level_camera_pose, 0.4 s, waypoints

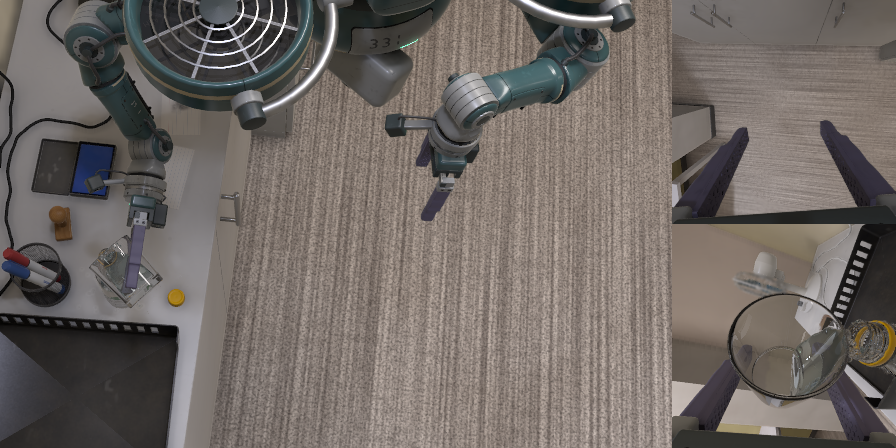R -227 1604 487, -10 16 -98, -18 97 18, 74. L 222 1404 585, -11 99 -11, -4 11 99, 80. Camera 1844, 6 94 35, 100 -6 0
R443901372490516402482597518074 L555851396489599489496511599080

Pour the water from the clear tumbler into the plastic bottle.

R443901372491514401485598515068
